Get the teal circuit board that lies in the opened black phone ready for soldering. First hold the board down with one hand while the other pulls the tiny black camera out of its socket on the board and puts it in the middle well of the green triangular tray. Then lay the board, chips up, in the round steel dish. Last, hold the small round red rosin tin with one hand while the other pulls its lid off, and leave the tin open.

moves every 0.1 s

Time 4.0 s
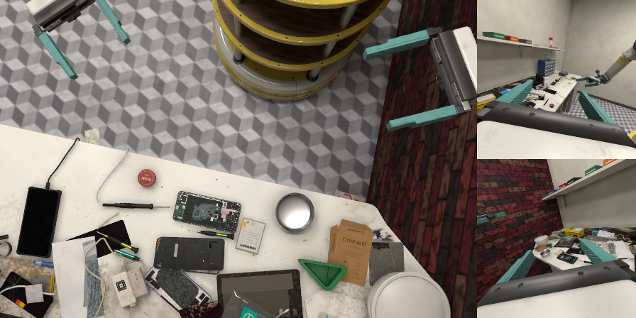C583 R438693320557510419418504443110e441613402 L557659296403509476477511597110e609590373

R501499501500500500460 L501499501500500500460
R504504495501500501460 L497505498500501499460
R508511486504500503460 L490513493500502497460
R514518475506500505500 L483522486501502494500
R519525466508500507500 L478530481502503492500
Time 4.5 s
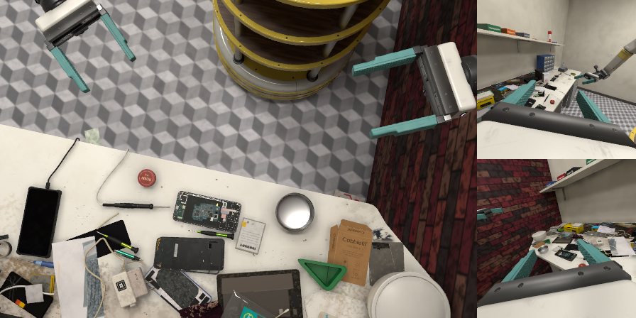C583 R443699312557518420418503443087e442613399 L552666291403515479481511597087e608592368

R522529461510499508460 L473534479502504491460
R522530460511500508460 L472536478501504490460
R522530460511500509460 L472537478501504490460
R523530460511500509463 L472537477502504490500
R523530460510500509500 L472537477502504490500
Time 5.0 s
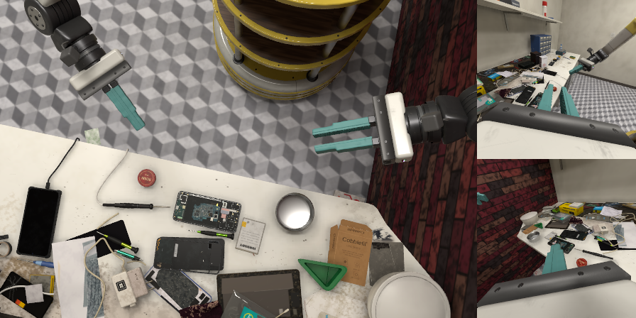C583 R455716289553542426418502442000e448616383 L536686278406533489492510599018e602601351

R522530460510500509500 L472537477501504490500
R521530460510500509500 L472537477501504490500
R521530460511500508500 L472537477502504490500
R522531461511500508500 L472537478502504491500
R522531461510500508500 L472536478501504491500
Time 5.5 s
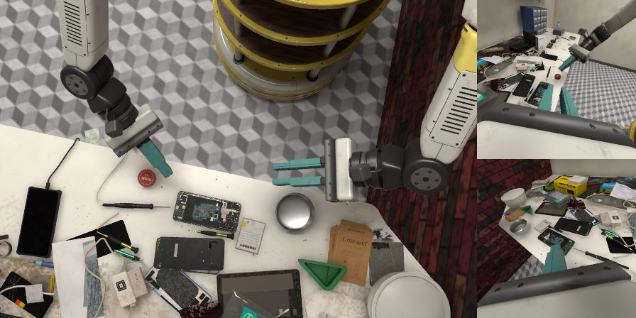C583 R467733267546563437419501442000e458623365 L520707265413549499503507600018e590615335

R520533464508500507500 L473536477501503490500
R518536469505500506500 L473536477501503490500
R515533478503500504500 L472537477501504490500
R511526486 L472537477501504490500
R505515493 L473537478501504491500
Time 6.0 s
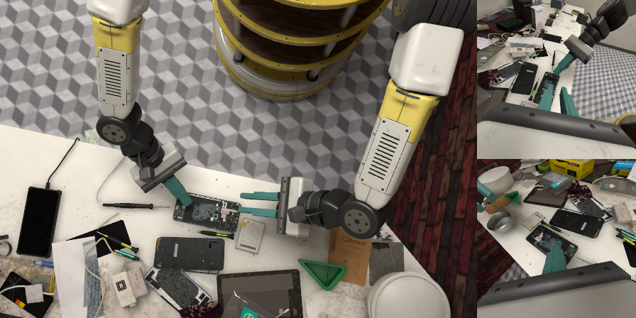C583 R474750253541571443419500441000e467637350 L505728252424565507512503599018e573636323

R503505498 L473537480501504491500
L474538484501503493500
L475538491500501495500
L480533496500500497500
L485524500
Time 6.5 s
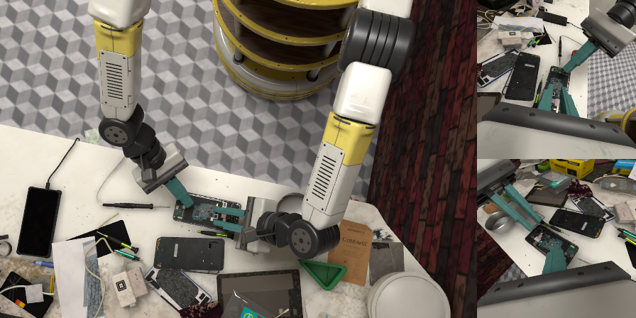C583 R475751253541571443419500441000e467638349 L491748245432572512516499599018e560664317

L493515501
L498505502
hold
hold
hold
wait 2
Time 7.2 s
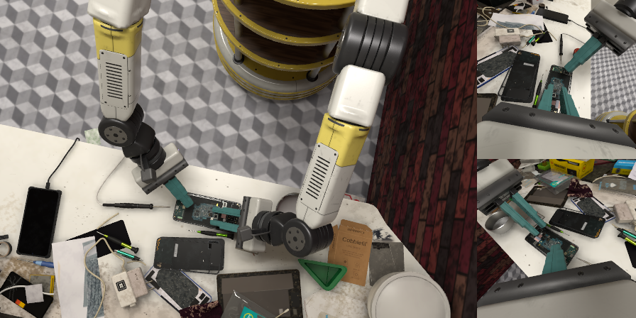C583 R475751253541571443419500441000e467638349 L490750245431572511516500599018e559668317

L502498502
R502498502 L502498503
hold
hold
hold
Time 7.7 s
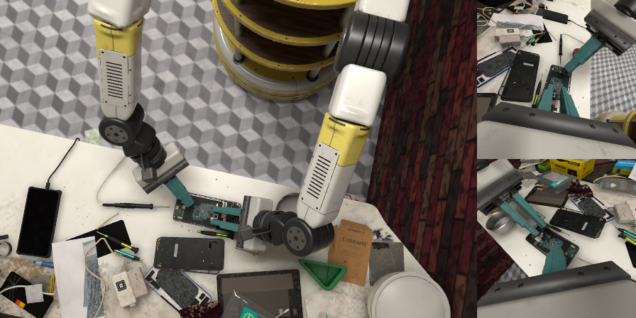C583 R475751253541571443419500441000e467637349 L490750246431572511516500599018e559667317

R506504493500506500500
R511509486500511500500 L500499501
R513512485500512500500 L496502501
R511512488500511500500 L491506503500501500500
R507510493500508500500 L489508503
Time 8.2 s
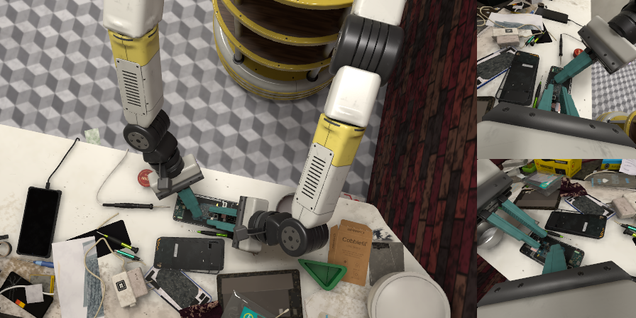C583 R480756246531571436410500457000e468640347 L487752246432572512517500599018e558670317

R503508498500504500500 L491508503
R501507501 L495507502
R501506501 L498506502
R501505501 L500503502
hold
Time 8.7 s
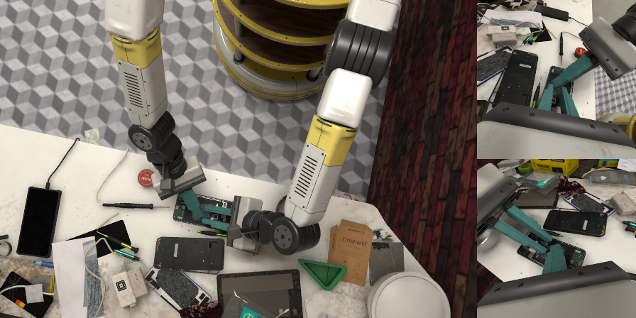C583 R480758246530570435409500459000e467643346 L485755246432572512517500599018e556676317

hold
hold
L501502501
L501504501
L501505501
L501503502
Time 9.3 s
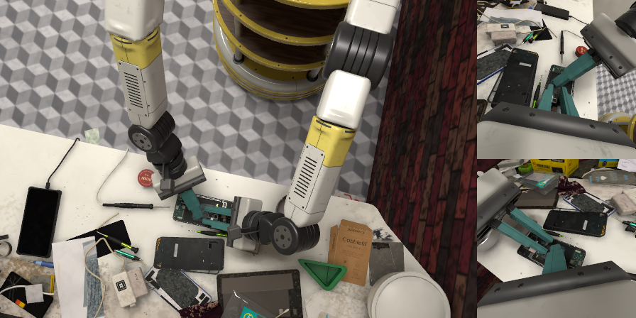C583 R480758246530570435409500459000e467643346 L485757245432572512517500599018e556679317

hold
hold
L500499502
L500499502500500500497
L501499502
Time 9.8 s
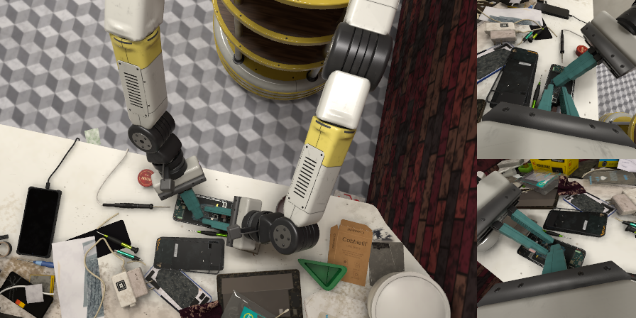C583 R480758246530570435409500459000e467643346 L485758246432572512517500599018e556679317

hold
hold
L501499502499500500497
hold
L500499502500500501497
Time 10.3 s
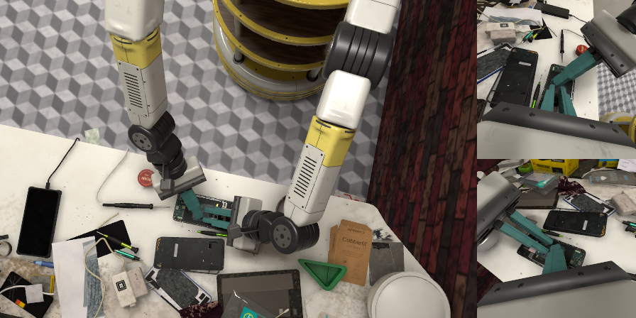C583 R480758246530570435409500459000e467643346 L485758246432572511517500599012e556678317

hold
L501499501500500500497
hold
hold
hold
L501497502
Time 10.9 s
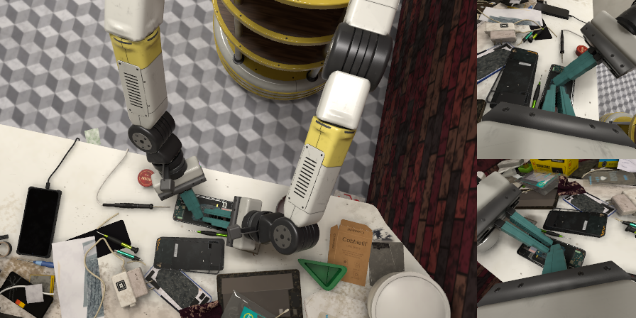C583 R480758245530570435409500459000e467643346 L485758246431572512517500599008e556679317

L501494502
L501492502
L501492502
L501489502
L501488502
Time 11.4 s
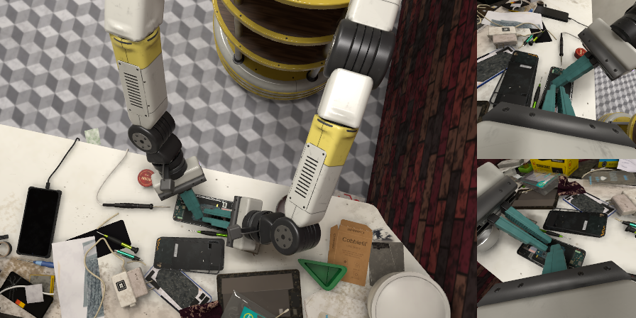C583 R480758245530570435409500459000e467643346 L485754246431572511517500599008e556675317

L501492502
L501496502
hold
hold
hold
hold
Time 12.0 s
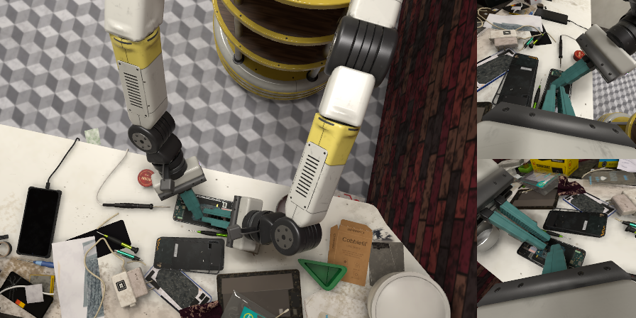C583 R480758245530570435409500459000e467643346 L485752246431572511517500599008e556673318

L509492498500499500500
L518485494500496500500
L525484490500491500500e509473500
L528488488500486500500
L527492488500484500500
